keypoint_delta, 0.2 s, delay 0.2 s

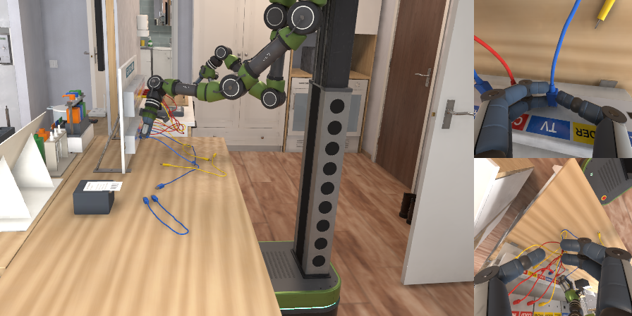R -160 395 2209, -19 94 -29, 84 0 -55, 20, tips 0 -19 130, 12 18 131, -12 18 131. L -381 526 1808, -26 96 14, 2 15 -99, 7, tips 0 11 126, 12 -13 130, -12 -13 130. Base. Camera 1429, 1 31 95, 100 -5 0

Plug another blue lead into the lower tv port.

R497501500501500499501500499t500500500i500500500m500500500 L497498500499499506499501492t500481485i500518489m500519487 B500500500
